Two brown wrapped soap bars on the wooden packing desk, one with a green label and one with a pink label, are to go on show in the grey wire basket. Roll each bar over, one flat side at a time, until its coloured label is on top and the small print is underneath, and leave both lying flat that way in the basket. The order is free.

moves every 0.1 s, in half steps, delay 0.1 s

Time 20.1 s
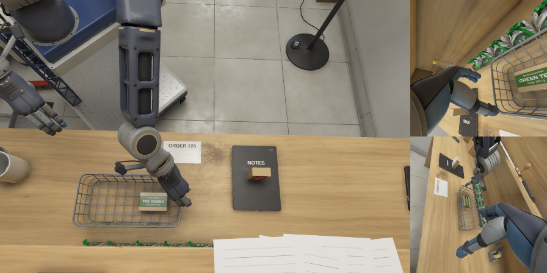C571 R416639312500600500570500428080t513490603i518589604m503590605r489590602e394530380 L491675272510599507442500582071t513502605i520419606m505419605r491466555e473585361

L556488520492466510500
L558488518490468510500
L566490520488468508500
L568492522488466508500
L572492522490466508500
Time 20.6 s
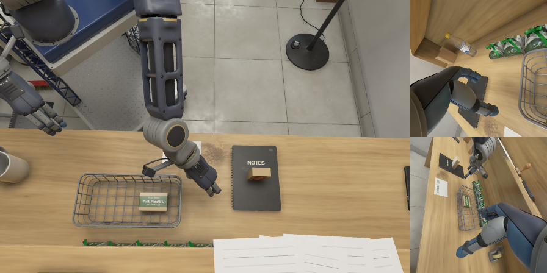C571 R416639312500600500570500428080t513490603i518589604m503590605r489590602e394530380 L507673277500600499420501559071t513502605i520419606m505419605r491466555e479584364

L572494522490468506500
L576496524488468506500
L578496526486466504500
L580496526486466504500
L580496524486468504500
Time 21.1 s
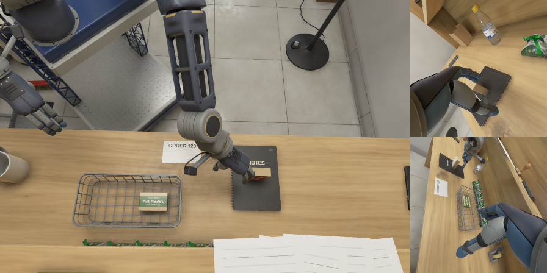C571 R416639312500600500570500428080t513490603i518589604m503590605r489590602e394530380 L528672283496599487405501531071t513502605i520419606m505419605r491466555e487585368

L578498524488468502500
L576498524488468502500
L562498520490474500500
L544496514492482500500
L522496508496490500500
